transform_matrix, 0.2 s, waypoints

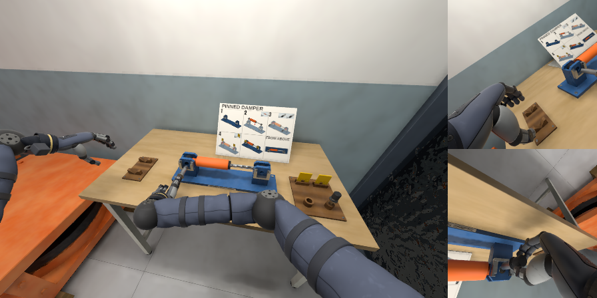R 538 202 100, 99 -15 0, 6 42 -91, 16, tips 15 32 124, 24 64 125, 5 62 125, -10 43 56, -22 42 51. L 580 479 202, 26 -25 -93, -88 34 -34, 62, tips 15 -9 124, 21 -86 125, 4 -85 125, -13 -86 121, -27 -88 109. Head 1 37. Camera 138 3 569, 80 2 -60, 2 -100 0
right matrix: -0.137 0.065 0.988 0.538 -0.896 0.418 -0.152 0.202 -0.423 -0.906 0.000 0.100; gripper: 0.016; thumb: 0.015 0.032 0.124; index: 0.024 0.064 0.125; middle: 0.005 0.062 0.125; ring: -0.010 0.043 0.056; little: -0.022 0.042 0.051
left matrix: -0.402 -0.878 0.260 0.580 -0.907 0.341 -0.248 0.479 0.129 -0.336 -0.933 0.202; gripper: 0.062; thumb: 0.015 -0.009 0.124; index: 0.021 -0.086 0.125; middle: 0.004 -0.085 0.125; ring: -0.013 -0.086 0.121; little: -0.027 -0.088 0.109
head: 0.023 0.645

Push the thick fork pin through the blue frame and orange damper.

right matrix: -0.103 0.078 0.992 0.546 -0.902 0.412 -0.126 0.200 -0.419 -0.908 0.028 0.103; gripper: 0.001; thumb: 0.016 0.053 0.117; index: 0.022 0.053 0.122; middle: 0.005 0.053 0.121; little: -0.021 0.042 0.051
left matrix: -0.402 -0.878 0.261 0.580 -0.907 0.341 -0.248 0.479 0.129 -0.336 -0.933 0.203; middle: 0.004 -0.086 0.125; ring: -0.012 -0.086 0.121
